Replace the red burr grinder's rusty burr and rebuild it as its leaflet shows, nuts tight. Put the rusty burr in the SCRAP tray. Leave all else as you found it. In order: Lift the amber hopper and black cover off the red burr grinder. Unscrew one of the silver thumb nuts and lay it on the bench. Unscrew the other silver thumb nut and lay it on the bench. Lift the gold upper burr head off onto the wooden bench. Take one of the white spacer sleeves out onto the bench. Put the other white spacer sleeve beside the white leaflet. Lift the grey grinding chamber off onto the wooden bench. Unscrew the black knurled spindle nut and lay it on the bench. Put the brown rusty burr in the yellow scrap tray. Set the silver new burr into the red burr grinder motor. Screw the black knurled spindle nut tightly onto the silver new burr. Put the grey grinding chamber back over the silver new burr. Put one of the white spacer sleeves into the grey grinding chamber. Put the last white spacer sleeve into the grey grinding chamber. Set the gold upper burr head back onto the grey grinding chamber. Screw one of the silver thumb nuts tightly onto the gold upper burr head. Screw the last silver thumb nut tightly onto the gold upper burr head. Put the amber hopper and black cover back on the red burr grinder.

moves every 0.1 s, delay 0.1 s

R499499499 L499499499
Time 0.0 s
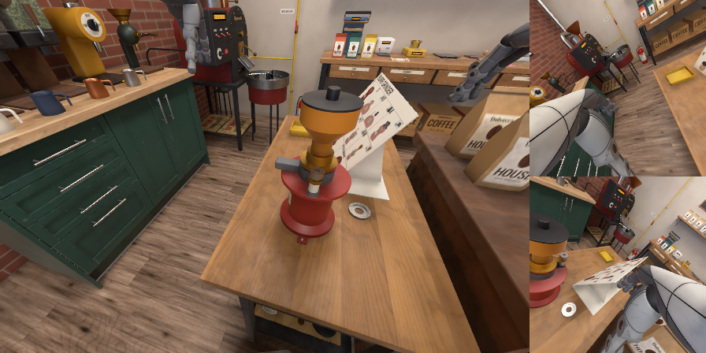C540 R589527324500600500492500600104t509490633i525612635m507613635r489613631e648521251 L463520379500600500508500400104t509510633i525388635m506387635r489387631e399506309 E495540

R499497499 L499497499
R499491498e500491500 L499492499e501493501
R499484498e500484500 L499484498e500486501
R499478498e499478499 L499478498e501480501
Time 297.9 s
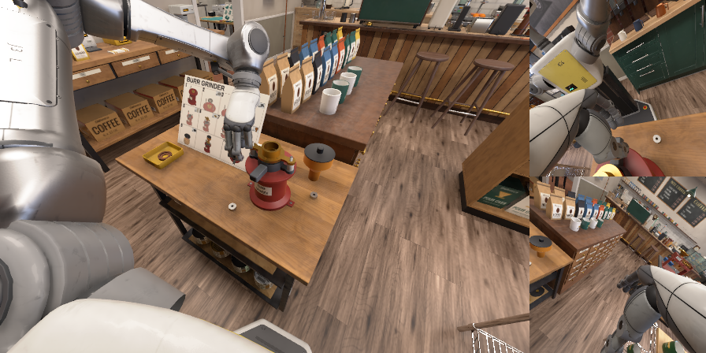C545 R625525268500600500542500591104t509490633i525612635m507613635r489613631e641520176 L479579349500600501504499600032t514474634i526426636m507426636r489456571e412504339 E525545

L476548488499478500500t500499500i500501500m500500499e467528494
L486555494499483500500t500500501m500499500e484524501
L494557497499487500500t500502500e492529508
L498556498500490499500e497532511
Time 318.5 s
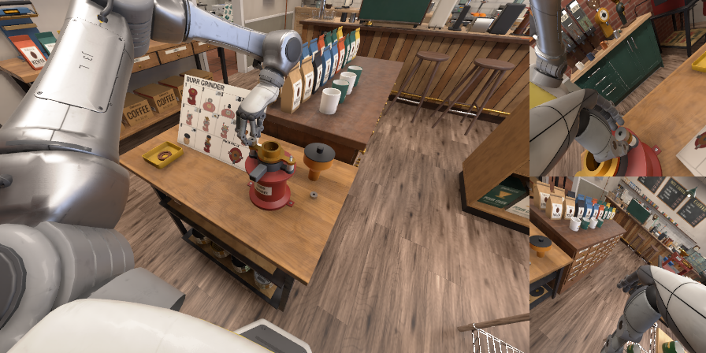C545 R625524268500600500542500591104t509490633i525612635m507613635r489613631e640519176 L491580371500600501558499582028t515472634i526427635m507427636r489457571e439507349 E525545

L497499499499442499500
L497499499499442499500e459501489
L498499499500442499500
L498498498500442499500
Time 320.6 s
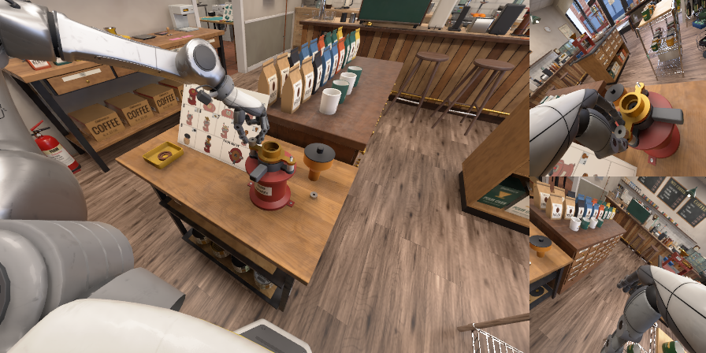C545 R625525268500600500542500591104t509490633i525612635m507613635r489613631e640519176 L491582371500600500402500481019t516467635i526430636m507432636r489457571e394507329 E525545

Lt504468486i497518494m499517492
Lt504467486i497518494m499517492r500500497
L499498499500508500500t503468486r500500497
L499499499500522500500t503468486r500500497
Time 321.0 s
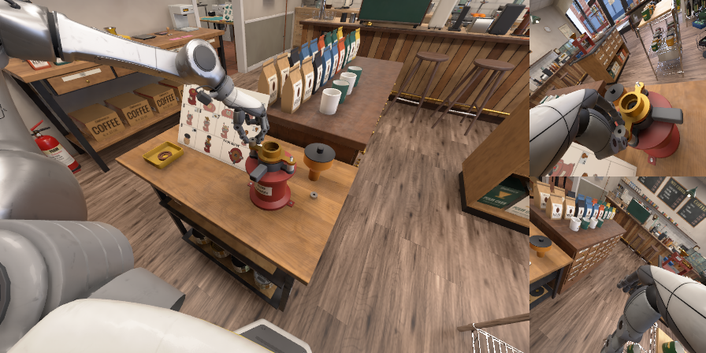C545 R625525268500600500542500591104t509490633i525612635m507613635r489613631e640519176 L490582371500600500401500486016t516465634i525431635m506433635r489457567e394508329 E525545

L500499499500537500500t503468486r500500497
L500499499500549500500t503468486r500499497
L500499499500555500500t503468486r500499497
L500499498500557500500t503468486r500499497
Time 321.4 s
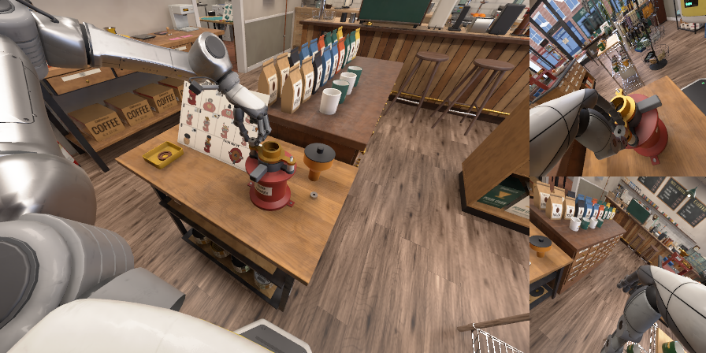C545 R625525268500600500542500591104t509490633i525612635m507613635r489613631e640519176 L491582371500600500414500551016t516465634i525431635m506433635r489456563e403514339 E525545

L500499498501557501500t503468486e549505528
L500499498501557501500t503468486r500499498
L500499498501557501500t502468486
L499499499500558502500t502468486m500516493r500498499e550499516
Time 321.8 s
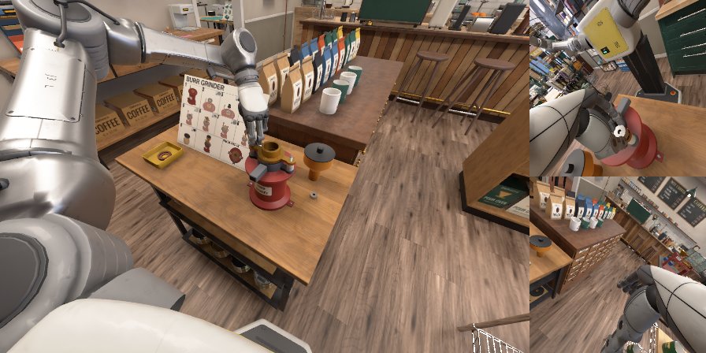C545 R625524268500600500542500591104t509490633i525612635m507613635r489613631e640519176 L491582371502600500474500596016t516465634i525432635m506434635r489455561e417516347 E525545

L499499499501557502500t502468486
L499499498501557501500t502468486
L499499499501557501500t502468486e535482499
L499499499502557501500t502467486e533467492
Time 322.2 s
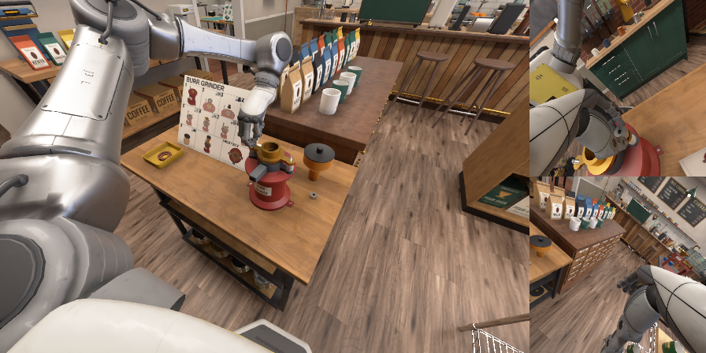C545 R625525268500600500542500591104t509490633i525612635m507613635r489613631e640519176 L491582370502600499565500576016t516465634i525432635m507433635r489453560e438512351 E525545

L498499499502557501500t502468486e522469490
L498499500501557501500t502467486
L498499500501558501500t502467486
L498499500502558500500t502468486e490483490
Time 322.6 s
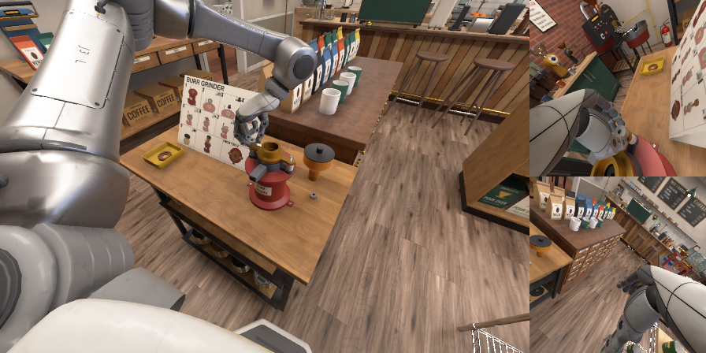C545 R625525268500600500542500591104t509490633i525612635m507613635r489613631e640519176 L491582370500600498599500511016t516465634i525432635m507433635r489453560e442504348 E525545

L498499500501557499500t502468486
L499499500501557500500t502467486
L499499500501557500500t502468486
L499499500500556499500t502467486
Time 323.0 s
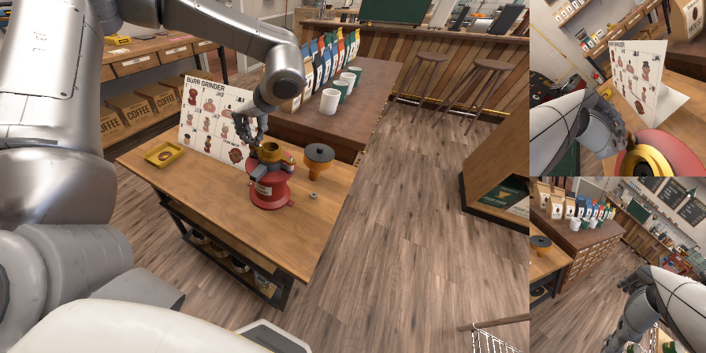C545 R625525268500600500542500591104t509490633i525612635m507613635r489613631e640519177 L491582370500600500563500423016t516465634i525432635m507433635r489453560e429498343 E525545

L499499500500556499500t501468486i498517494
L499499500500557499500t501467486
L499499499500556500500t501467486
L499499499500555499500t501467486i497516494e452519478
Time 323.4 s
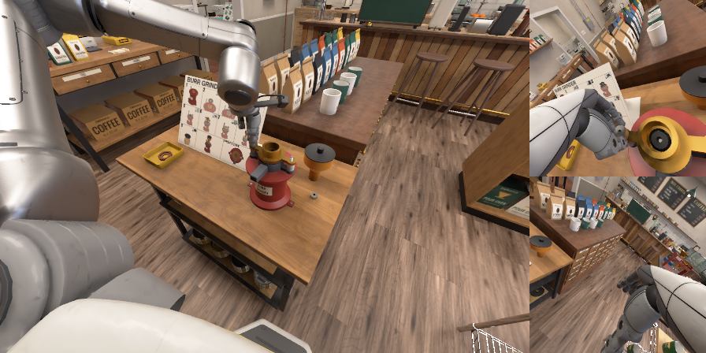C545 R625525268500600500542500591104t509490633i525612635m507613635r489613631e641519176 L491582370499600499493499400016t516465634i526432635m507433635r489453560e411501337 E525545

L500499499499549499500t501467486
L500499498500540499500t501467486
L500499499500527498500t501468486
L500499499500512498500t501467486
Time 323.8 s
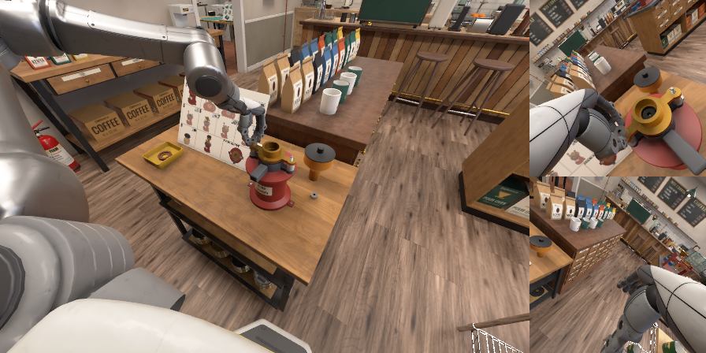C545 R625524268500600500542500591104t509490633i525612635m507613635r489613631e641519176 L491582370499600500430499429016t516465634i526432635m507434635r489453560e393510329 E525545

Lt501467486
Lt501467486
Lt501467486
Lt500483494i499508497m500508496
L500499498500499500500t500499500i500501500m500501500
